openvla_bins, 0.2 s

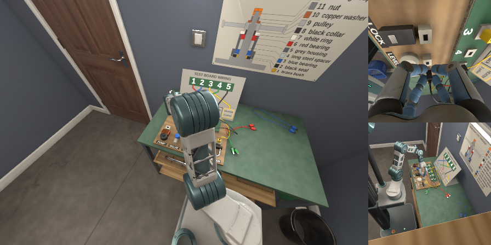R 116 61 725, 47 59 65, 82 -57 -7, 19, tips 0 -19 158, 18 0 157, 0 19 158, -20 0 158. Base. Head 20 52. Camera 706, 0 -61 -79

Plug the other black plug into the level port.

128 132 134 128 128 128 7 128 128 128 128 128 128 128 128 128 128 128 128 128 128 128 128 128
